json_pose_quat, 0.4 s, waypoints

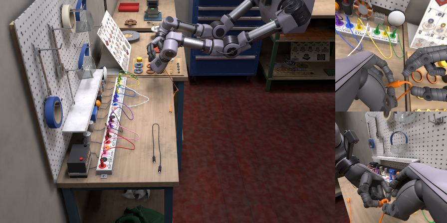R 681 -25 158, -11 74 -66, 88 38 27, 22, tips 15 28 124, 22 66 126, 5 65 125, -11 40 66, -27 38 59. L 674 5 118, -29 -72 -62, -85 -9 51, 0, tips 15 -34 108, 22 -55 109, 5 -45 63, -12 -43 56, -28 -40 51. Base. Camera 872 1750 1000, -11 -82 -56, -99 14 0
{"right": {"position": [0.681, -0.025, 0.158], "rotation": [0.256, -0.455, -0.790, -0.321], "gripper": 0.022, "thumb": [0.015, 0.028, 0.124], "index": [0.022, 0.066, 0.126], "middle": [0.005, 0.065, 0.125], "ring": [-0.011, 0.040, 0.066], "little": [-0.027, 0.038, 0.059]}, "left": {"position": [0.674, 0.005, 0.118], "rotation": [0.422, 0.732, -0.525, 0.102], "gripper": 0.000, "thumb": [0.015, -0.034, 0.108], "index": [0.022, -0.055, 0.109], "middle": [0.005, -0.045, 0.063], "ring": [-0.012, -0.043, 0.056], "little": [-0.028, -0.040, 0.051]}, "base": [0.000, 0.000, 0.000]}

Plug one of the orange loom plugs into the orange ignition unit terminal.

{"right": {"position": [0.677, -0.008, 0.142], "rotation": [0.257, -0.456, -0.785, -0.333], "gripper": 0.013, "thumb": [0.015, 0.033, 0.124], "index": [0.021, 0.059, 0.126], "middle": [0.005, 0.060, 0.125], "little": [-0.027, 0.038, 0.060]}, "left": {"position": [0.676, 0.005, 0.118], "thumb": [0.016, -0.040, 0.105], "index": [0.021, -0.048, 0.105], "ring": [-0.012, -0.042, 0.056]}}
